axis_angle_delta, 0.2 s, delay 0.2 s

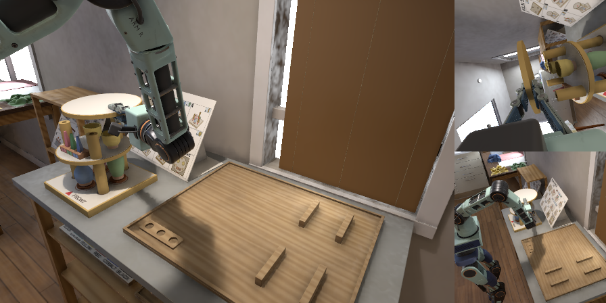R 492 158 285, 16 99 2, 2 2 -100, 12. Base. Camera 52 -542 539, 73 52 -44, 59 -81 2

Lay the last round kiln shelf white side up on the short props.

position: -1.6 4.3 -2.4; rotation: 0.38 0.00 0.92 3.9; gripper: 0.0
base: 0.0 0.0 0.0
